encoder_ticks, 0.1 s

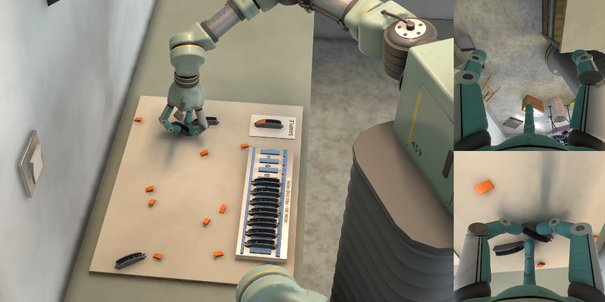R joints 82 76 -111 84 -105 66 -133, 419 -549 845, 7 4 -100, 54 -84 0, 26, tips 0 -21 133, 19 11 133, -18 11 133. L joints 106 47 -97 92 -117 115 -84, 522 291 1106, 0 0 -100, 0 -100 0, 142, tips 0 82 147, 71 -41 147, -71 -41 147. Torso joints 421. Base. Camera 722 750 2113, -21 -67 -71, -95 31 -1
2978,2912,782,3006,856,2794,532,26,0,-21,133,19,11,133,-18,11,133,3258,2587,939,3097,714,3362,1094,142,0,82,147,71,-41,147,-71,-41,147,421,0,0,2048

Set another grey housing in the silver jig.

2979,2912,782,3007,855,2796,533,23,0,-19,133,16,9,133,-16,9,133,3258,2587,939,3097,714,3362,1094,142,0,82,147,71,-41,147,-71,-41,147,421,0,0,2048
